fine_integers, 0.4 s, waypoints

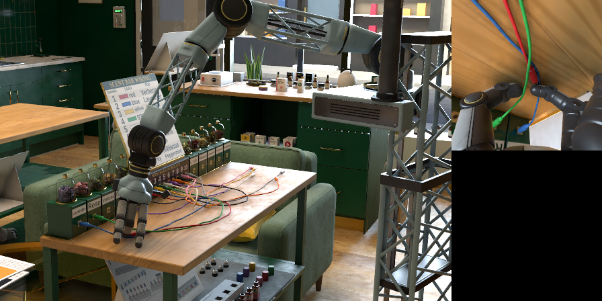R 474 713 887, 10 23 -97, -80 60 6, 12, tips 0 -19 158, 30 124 157, 0 17 160, -30 125 157. Base. Camera -1015 1937 1569, 65 -73 -22, -74 -67 2
47391,71324,88743,-13090,26289,2461,1182,0,-1852,15750,3034,12416,15688,0,1660,16019,-3034,12506,15669,0,0,0

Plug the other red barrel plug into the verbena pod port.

45614,69226,88800,-13104,26292,2451,1263,0,-1872,15797,3034,12424,15678,0,1733,16045,-3034,12508,15685,-3,1,2
